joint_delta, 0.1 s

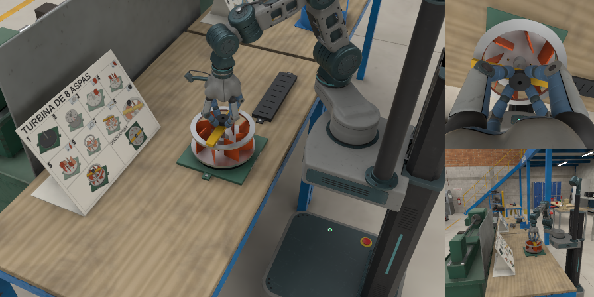R joints 50 -99 16 100 0 64 170, 418 161 141, 0 0 -100, -51 -86 0, 33, tips 0 -26 157, 26 0 158, 0 27 157, -26 0 157. Torso joints 594. Base. Camera -61 1186 1070, 31 -66 -68, -91 -42 -1

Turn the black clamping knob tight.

R498502499500500501480501t500498500i502500500m500501501r499500501 B500500500
